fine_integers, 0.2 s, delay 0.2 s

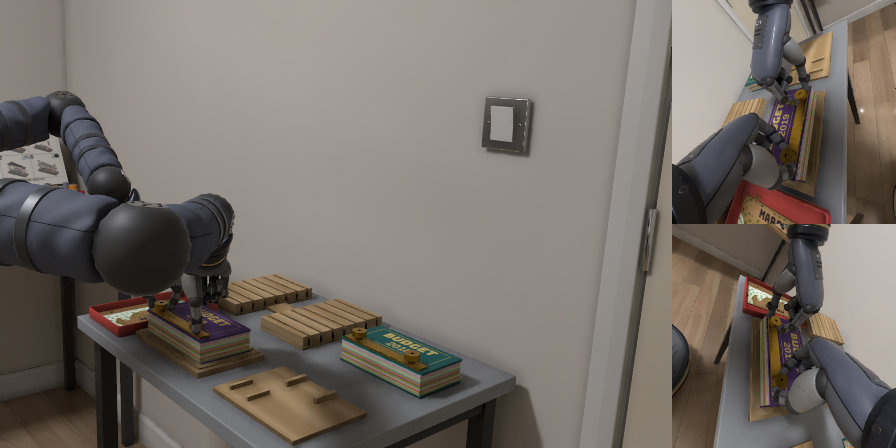R 470 -111 75, 0 0 -100, 31 95 0, 10, tips 16 29 124, 15 63 125, 6 45 63, -10 43 56, -22 42 51. L 449 7 75, -1 0 -100, -74 67 1, 9, tips 15 -31 124, 16 -64 125, 7 -45 63, -10 -42 56, -22 -41 51. Base. Camera 104 -1150 482, 50 84 -21, 86 -51 4
47039,-11135,7521,-4874,-31029,7,1004,1552,2883,12397,1519,6312,12511,635,4462,6279,-965,4259,5617,-2199,4194,5130,44854,722,7491,12749,-28669,-69,896,1466,-3070,12367,1636,-6420,12453,656,-4511,6287,-996,-4234,5619,-2166,-4135,5119,0,0,0

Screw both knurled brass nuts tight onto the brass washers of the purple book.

47006,-11149,7520,-12442,-28849,61,0,1623,3186,12305,1515,6040,12420,628,4440,6347,-1065,4260,5718,-2099,4096,5231,44737,670,7549,5162,-30972,-106,0,1824,-4801,11860,1842,-4770,11888,659,-4441,6254,-995,-4336,5517,-2100,-4049,5187,1,0,-1
